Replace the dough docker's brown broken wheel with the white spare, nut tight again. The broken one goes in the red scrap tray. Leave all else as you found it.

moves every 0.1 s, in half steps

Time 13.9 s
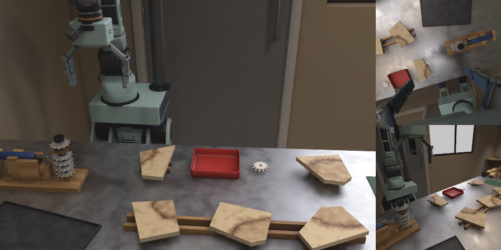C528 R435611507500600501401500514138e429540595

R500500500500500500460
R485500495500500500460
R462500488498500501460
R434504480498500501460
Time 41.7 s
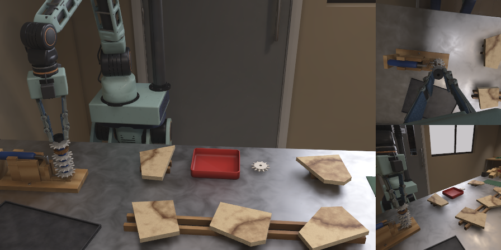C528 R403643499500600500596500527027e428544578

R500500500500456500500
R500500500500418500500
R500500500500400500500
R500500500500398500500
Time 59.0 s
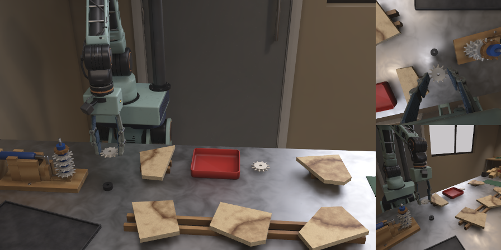C528 R437663505500600501400500509056e430544580

R504606500
R500594500
R500564500
R500536500
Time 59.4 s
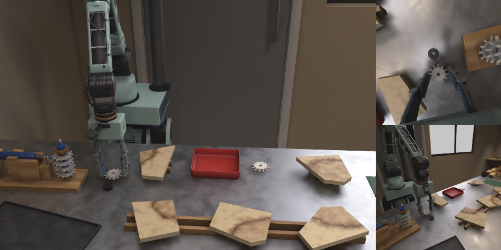C528 R437681505500600500400500509056e430549568

R498514501
hold
hold
R500502500500500500514
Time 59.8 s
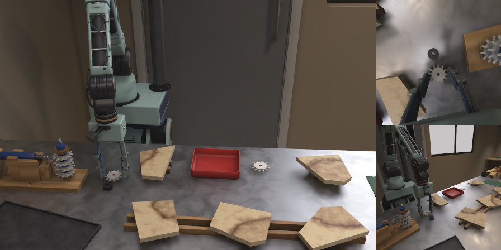C528 R437682505500600500400500509056e430549567

hold
hold
hold
R498486501
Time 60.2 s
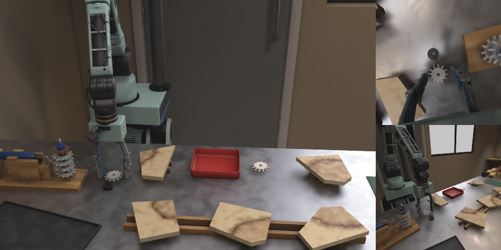C528 R437682505500600500400500508070e430549567

R498464501
R500434500500500500472
R500408500
R496390498
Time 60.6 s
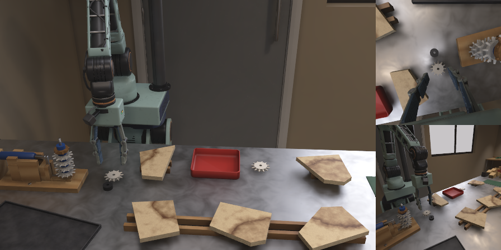C528 R437666505500600500400500509054e430545576

R490388499
R474394495
R452404490
R428422486
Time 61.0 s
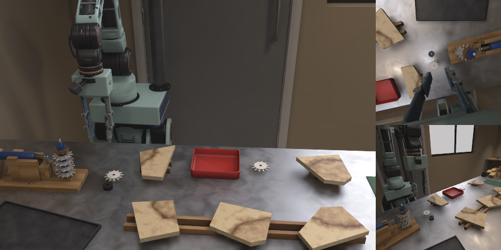C528 R430644504500600499400500508042e429542586

R409444481
R393468479
R388488478
R411518482
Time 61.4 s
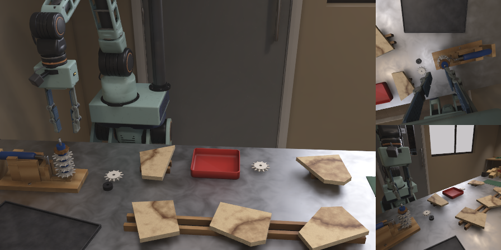C528 R407638500501600500400501508042e425543584

R450556488
R481568495
R494552499
R498526501
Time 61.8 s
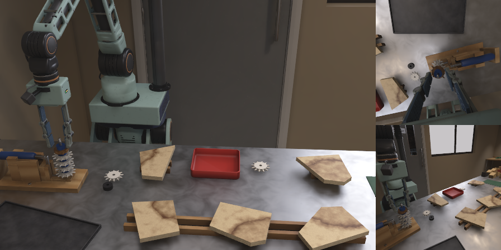C528 R403650499501600500400501508042e422545578

R501510502
hold
hold
hold
R500500500500500500494
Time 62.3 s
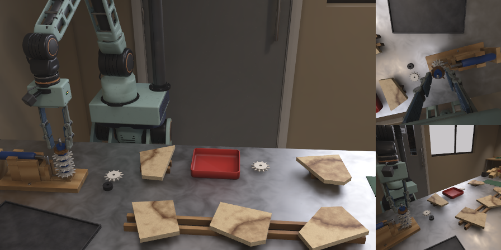C528 R403650499500600500400500508042e422545578

R502500499
hold
hold
R500500500500500500464
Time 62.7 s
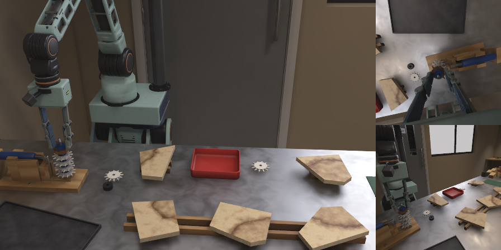C528 R403650499500600500400500508036e422545578

hold
hold
hold
hold
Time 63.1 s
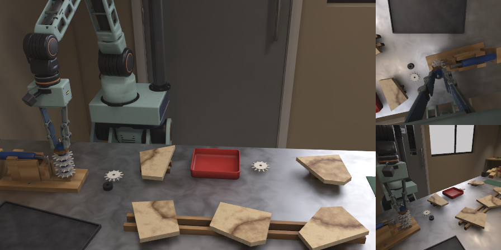C528 R403650499500600500400500508024e422545578

hold
hold
hold
R500480500
R500458500
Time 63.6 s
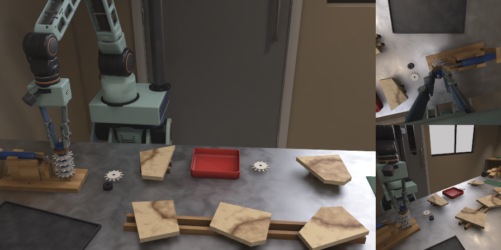C528 R403649499500600500400500508024e422545578

R504444502
R512444509
R545460527
R578484546
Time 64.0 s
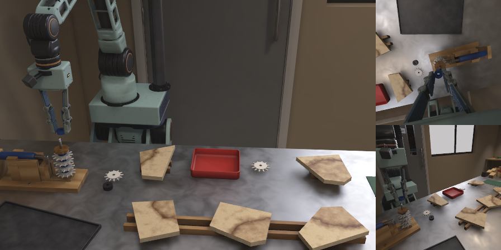C528 R407638501500600500400500508024e424543585

R591506557
R593520556
R585540551
R578556546
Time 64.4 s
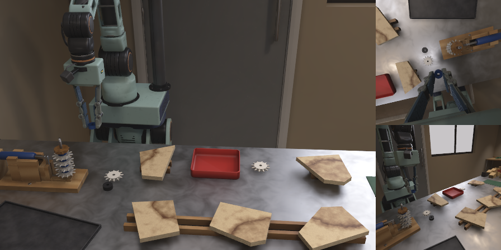C528 R427642513499600500400499508024e429540596

R564576538
R548590529
R530602519
R516604511
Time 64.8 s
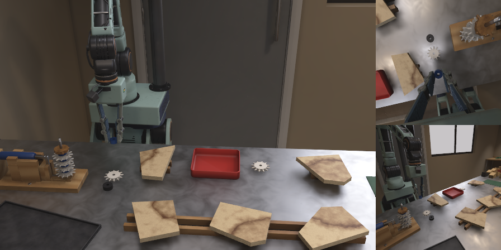C528 R438661519500600500400499509024e430541592

R508600505
R504588500
R502562499
R500534500
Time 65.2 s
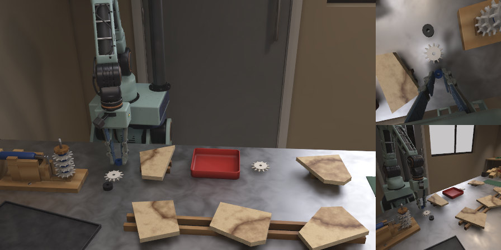C528 R439679520500600500400500508024e430544579

R498514501
hold
hold
R498502501500500500514
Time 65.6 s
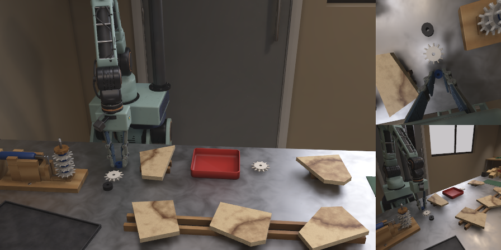C528 R439681520500600500400500509024e430545578

hold
hold
hold
R500488500
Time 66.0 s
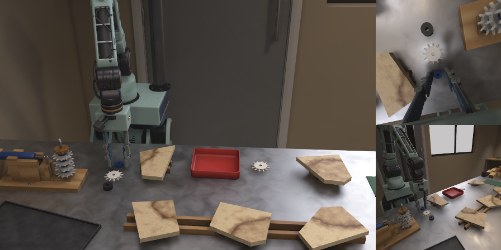C528 R439681520500600500400500508038e430545578

R500468500
R499440498500500500532
R499414498
R493398497
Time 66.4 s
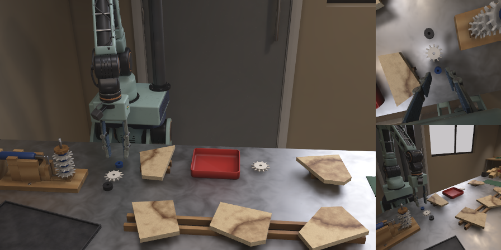C528 R439669520500600500400500509049e430542587

R486394492
R471400483
R455410473
R440424464
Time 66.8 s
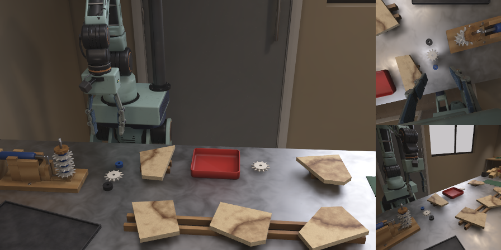C528 R433648516500600500400500508070e429540597

R428442455
R416460448
R410476445
R413496446
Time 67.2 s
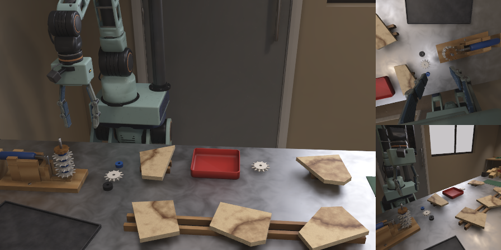C528 R416638506501600500400501508070e426541590

R417516450
R439540462
R471564483
R495566496
